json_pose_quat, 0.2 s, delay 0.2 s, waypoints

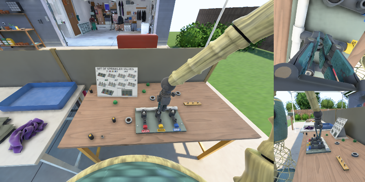R 571 -191 109, 0 0 -100, -100 -5 0, 11. Base. Head 0 41. Camera 135 -1 665, 76 -1 -65, -1 -100 0
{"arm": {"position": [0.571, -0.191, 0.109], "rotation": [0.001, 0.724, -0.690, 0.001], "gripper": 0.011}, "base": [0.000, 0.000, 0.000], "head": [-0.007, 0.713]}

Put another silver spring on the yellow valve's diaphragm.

{"arm": {"position": [0.570, -0.189, 0.108], "rotation": [0.003, 0.725, -0.689, -0.001], "gripper": 0.009}}
